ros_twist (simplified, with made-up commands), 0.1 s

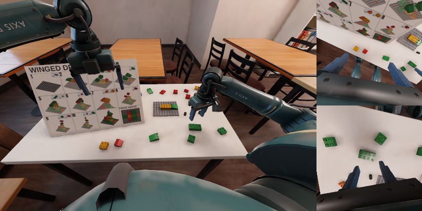R 395 -306 95, 0 2 -100, -14 99 2, 54. L 476 69 277, 0 0 -100, 0 -100 0, 110. Base. Head -16 44. Camera 108 -23 503, 70 -21 -69, -28 -96 0

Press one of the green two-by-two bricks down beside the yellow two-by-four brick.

right_twist: {linear: {x: -0.041, y: -0.096, z: -0.032}, angular: {x: -0.05, y: -0.07, z: 0.41}}
right_gripper: {position: 0.054}
left_twist: {linear: {x: 0.000, y: 0.000, z: 0.000}, angular: {x: 0.00, y: 0.00, z: 0.00}}
left_gripper: {position: 0.110}
cmd_vel: {linear: {x: 0.000, y: 0.000}, angular: {z: 0.00}}
head: {pan: 0.00, tilt: 0.00}
